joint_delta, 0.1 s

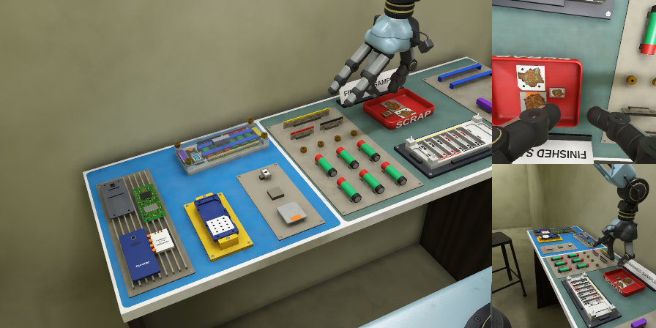R joints 41 57 20 76 -18 51 -111, 771 -374 89, 1 5 -100, -5 100 5, 28, tips 0 -27 176, 30 124 158, 0 25 178, -30 124 157. Torso joints 549. Base. Camera -24 287 670, 73 -28 -62, -40 -91 -7

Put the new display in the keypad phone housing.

R485451497606500447542501t500500500i500501499m500500500r500501500 B500500500
